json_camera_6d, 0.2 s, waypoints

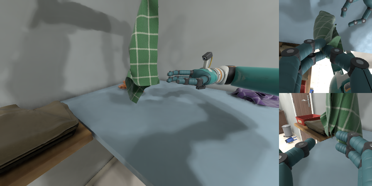R 121 -47 312, -97 10 -24, -26 -36 90, 35, tips 0 -27 146, 12 25 147, -12 25 147. L 20 -268 248, 1 93 37, 85 18 -48, 0, tips 0 5 144, 12 -8 147, -12 -5 145. Base. Head 10 22. Camera 174, 0 -93 -38
{"right": {"position": [0.121, -0.047, 0.312], "rotation": [-0.005, -0.928, -0.373, -0.259, -0.359, 0.897], "gripper": 0.035, "thumb": [0.000, -0.027, 0.146], "index": [0.012, 0.025, 0.147], "middle": [-0.012, 0.025, 0.147]}, "left": {"position": [0.020, -0.268, 0.248], "rotation": [0.519, -0.323, 0.792, 0.855, 0.184, -0.485], "gripper": 0.000, "thumb": [0.000, 0.005, 0.144], "index": [0.012, -0.008, 0.147], "middle": [-0.012, -0.005, 0.145]}, "base": [0.000, 0.000, 0.000], "head": [0.174, 0.385]}

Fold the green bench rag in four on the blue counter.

{"right": {"position": [0.121, -0.047, 0.312], "rotation": [-0.005, -0.928, -0.373, -0.259, -0.359, 0.897], "gripper": 0.035, "thumb": [0.000, -0.027, 0.145], "index": [0.012, 0.025, 0.147], "middle": [-0.012, 0.025, 0.147]}, "left": {"position": [0.020, -0.269, 0.248], "rotation": [0.519, -0.323, 0.792, 0.855, 0.184, -0.485], "gripper": 0.001, "thumb": [0.000, -0.021, 0.127], "index": [0.012, 0.016, 0.134], "middle": [-0.012, 0.012, 0.135]}, "base": [0.000, 0.000, -0.001], "head": [0.179, 0.385]}
